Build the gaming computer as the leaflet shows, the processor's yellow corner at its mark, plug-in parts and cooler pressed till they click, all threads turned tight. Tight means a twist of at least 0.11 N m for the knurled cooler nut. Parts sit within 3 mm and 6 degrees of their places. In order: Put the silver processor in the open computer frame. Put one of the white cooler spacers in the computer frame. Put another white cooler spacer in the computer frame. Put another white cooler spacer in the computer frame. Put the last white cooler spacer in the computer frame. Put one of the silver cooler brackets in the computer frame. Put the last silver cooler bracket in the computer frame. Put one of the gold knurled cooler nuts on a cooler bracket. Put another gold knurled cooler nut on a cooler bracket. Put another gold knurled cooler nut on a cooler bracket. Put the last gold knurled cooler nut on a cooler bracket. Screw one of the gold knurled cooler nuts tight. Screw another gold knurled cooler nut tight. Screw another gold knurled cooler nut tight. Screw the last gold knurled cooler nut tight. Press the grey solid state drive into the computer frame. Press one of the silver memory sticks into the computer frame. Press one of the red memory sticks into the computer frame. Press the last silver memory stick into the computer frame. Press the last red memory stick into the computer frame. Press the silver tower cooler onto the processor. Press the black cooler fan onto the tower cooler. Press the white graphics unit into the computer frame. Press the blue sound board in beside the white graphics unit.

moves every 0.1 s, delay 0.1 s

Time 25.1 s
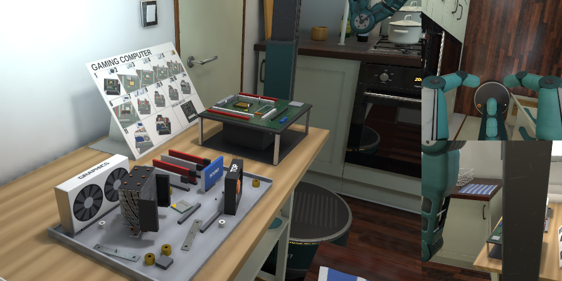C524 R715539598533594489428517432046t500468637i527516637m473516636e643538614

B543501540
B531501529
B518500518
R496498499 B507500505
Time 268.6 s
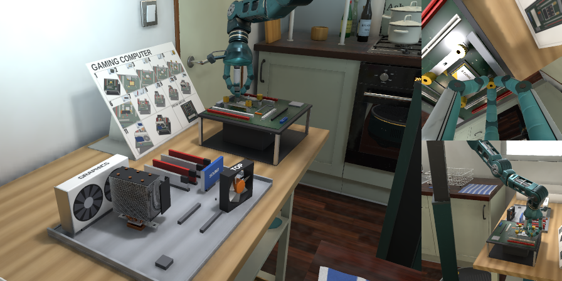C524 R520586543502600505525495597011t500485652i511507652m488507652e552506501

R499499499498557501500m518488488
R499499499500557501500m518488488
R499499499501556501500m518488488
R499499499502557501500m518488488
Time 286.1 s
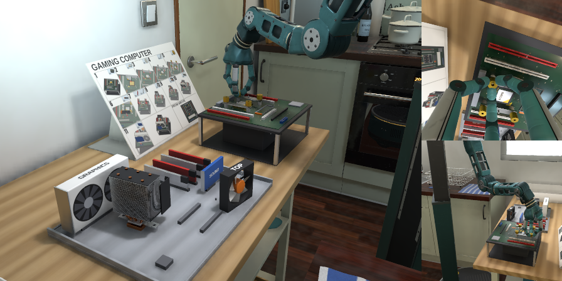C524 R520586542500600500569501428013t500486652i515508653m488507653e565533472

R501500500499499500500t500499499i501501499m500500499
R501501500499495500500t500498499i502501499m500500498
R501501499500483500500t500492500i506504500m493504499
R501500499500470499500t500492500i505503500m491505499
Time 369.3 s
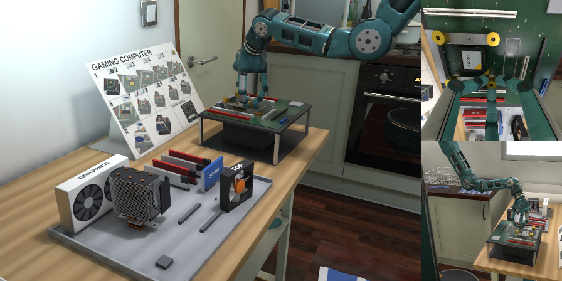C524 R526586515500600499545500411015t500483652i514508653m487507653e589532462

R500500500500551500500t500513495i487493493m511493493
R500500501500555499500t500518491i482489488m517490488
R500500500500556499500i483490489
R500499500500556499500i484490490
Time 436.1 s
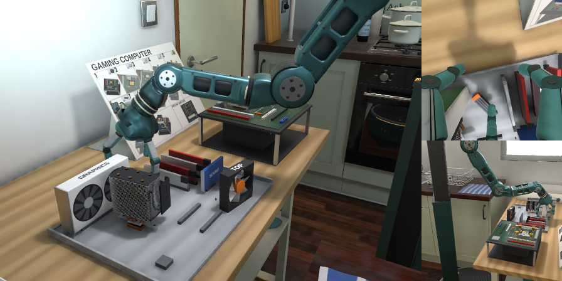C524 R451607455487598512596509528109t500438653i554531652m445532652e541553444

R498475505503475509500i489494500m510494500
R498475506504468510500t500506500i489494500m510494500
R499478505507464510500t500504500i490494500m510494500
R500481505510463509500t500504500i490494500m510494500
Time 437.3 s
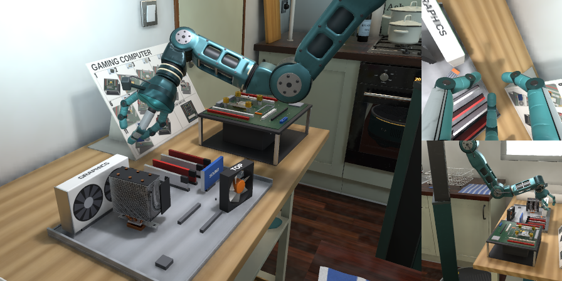C524 R451586458442582505487485598044t500469653i525515652m474515653e543553453

R508498492525469506500t500501500i500500501m500500501
R509503491526470506500i504502502m496502502
R509507490526470505500
R509509491527471503500
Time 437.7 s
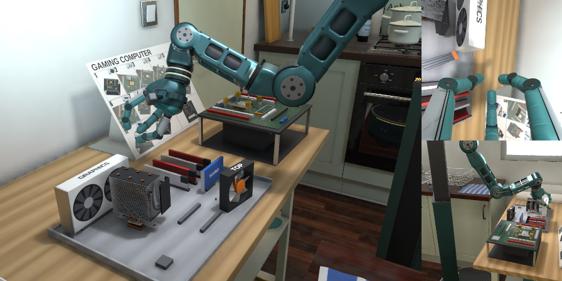C524 R454585455433574504450451571034t500473652i522512652m479512652e544554449

R508510492528471502500
R509511491529471501500
R509510491528471498500
R510509491528471496500
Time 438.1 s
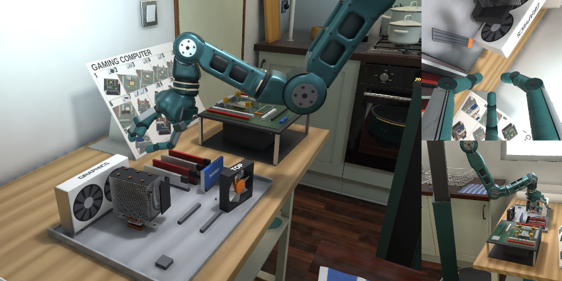C524 R457589451429570503432430521039t500472652i524514652m476514653e548557444

R510509491527471494500
R510509490526471492500
R510508489525470489500
R509508489523470486500
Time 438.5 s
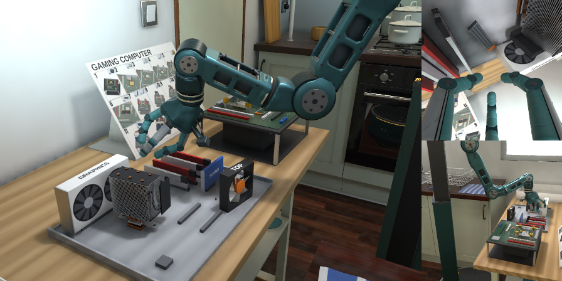C524 R462593447434575501430439464040t500472652i524514652m476514653e551558439

R507508489521470484500
R506509488519469482500
R503510487515469479500
R499511487512470477500
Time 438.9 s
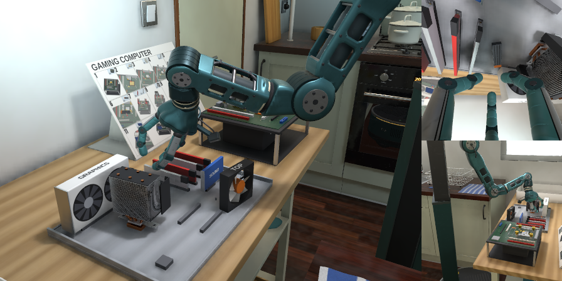C524 R465596443452588501446471421040t500472652i524514652m476514653e547556435

R494513488509470476500
R492515489506472475500
R491512492503479479500
R493509494501487485500
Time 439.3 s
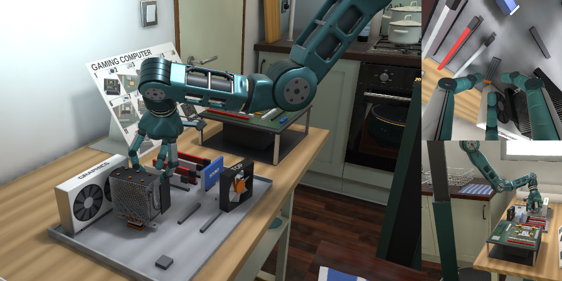C524 R465602438485599499480496402040t500472652i524514652m476514653e535548431

R497505497500494492500
R499501499500498497500
hold
hold
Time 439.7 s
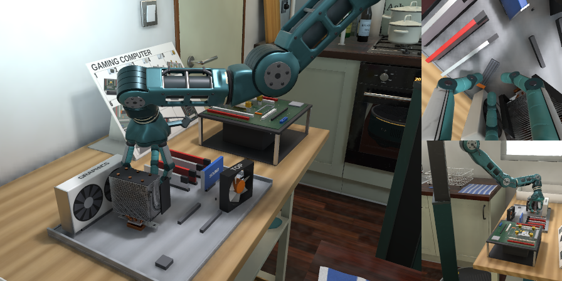C524 R463605436500600499492499400040t500472652i524514652m476514653e527542429

R501513500
R503525500
R503526500
R501518500
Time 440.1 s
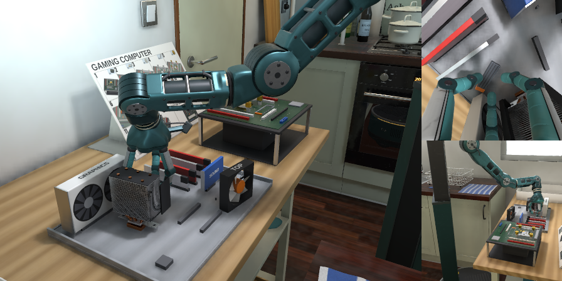C524 R464610436500600499492499400040t500472652i524514652m476514653e526541429

R500509500
R501504500
hold
hold
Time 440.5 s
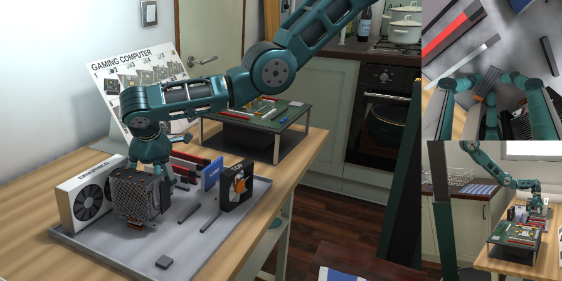C524 R464615436500600499492499400040t500472652i524514652m476514653e525541429

Rt500503500i498499500m503498500
Rt500505500i496497500m505497500
Rt500505500
Rt500505500i496497500m505497500
Rt500499500i495497500m501500500
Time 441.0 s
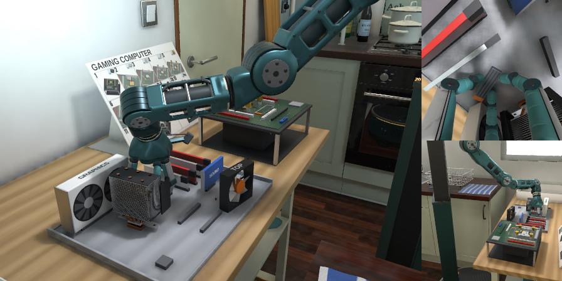C524 R464615436500600499492499400032t500475653i522513653m479512653e526541429

Rt500499500
Ri494497499
Ri494497499
Rt500507498i494496497m507496497
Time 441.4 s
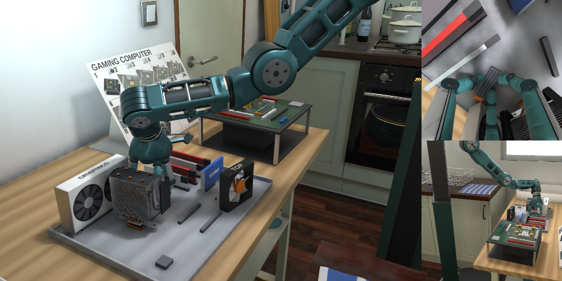C524 R464615436500600499492499400030t500474653i518511653m480512653e526541429

Rt500512495i489494494m513492494
Rt500516493i485491491m517490491
Rm513492493
Ri490494495m508495496
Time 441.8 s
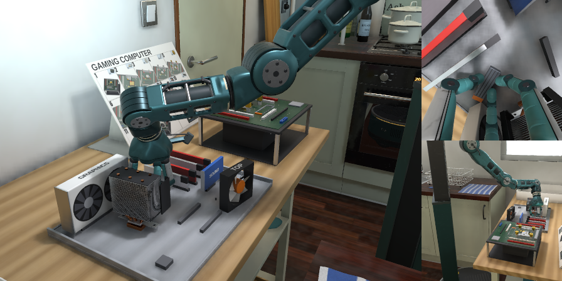C524 R464615436500600499492499400021t500474653i513508651m487508650e526541429

Ri492494496m506495497
Ri493494496m506495497
R500499500i493493496m506494497
R500495500i493493495m505494496e501496500
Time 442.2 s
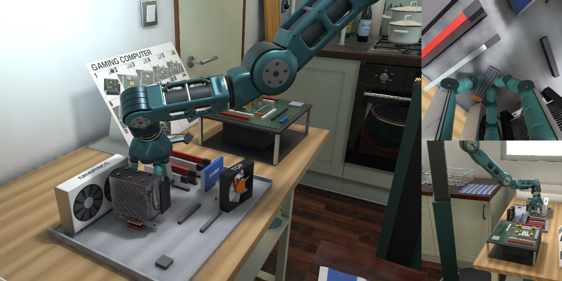C524 R464615436500600499492499400020t500474653i512507650m488507650e526541429

R500488500i494492495m505494496e501489500
R500480500i494492495m505493496e501483500
R500474501i495491496m504493497e502481500
R501474501i495491496m504492497e502481500
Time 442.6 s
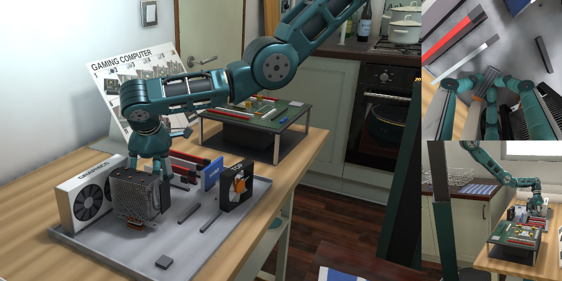C524 R464610436500600499492499400020t500474653i512507650m487507650e526537429

R500478500t500517493i495490496m504492497e501480500
R500482500i496490496m503492497e500480499
R499481500i496490496m503492497e500480499
R500481500i496490496m503492497e500480500
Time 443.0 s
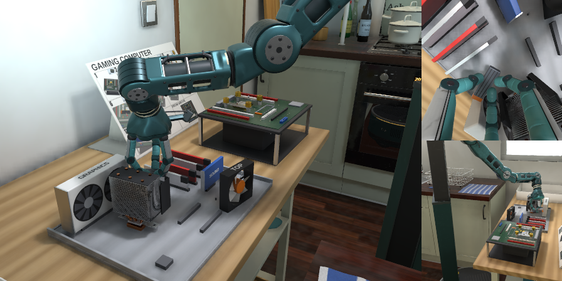C524 R464600436500600499492499400020t500474653i512507650m487507650e526529429

R500481500i497490496m502492497e500479499
R500485500i497490496m502491497e499478499
R500491500t500518492i497489496m502491497e499484499
Ri497490497m501491498e500493499
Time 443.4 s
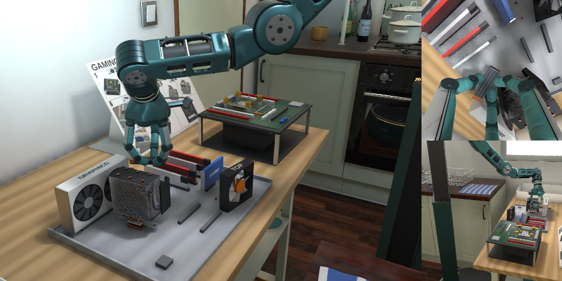C524 R464593436500600499492499400020t500474653i512507650m487507650e526520429

Ri497490497m501491498
Ri497490497m501491498
R500500500i497490496m501490497
Ri497490496m501490497
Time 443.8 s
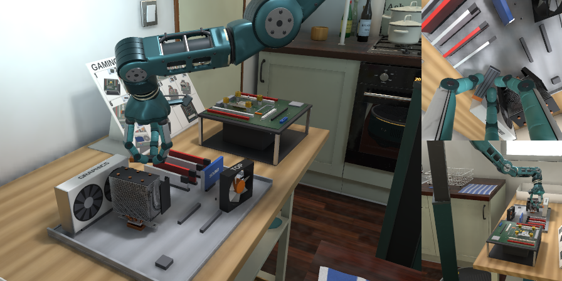C524 R464592436500600499492499400020t500474653i512507650m487507650e526518429

R505498505502503504500i497490496m501490497
R510496511503508508500i497490497m501490498
R520495519503516514500i497490497m501490498
R527493527503524519500i497490497m501490498
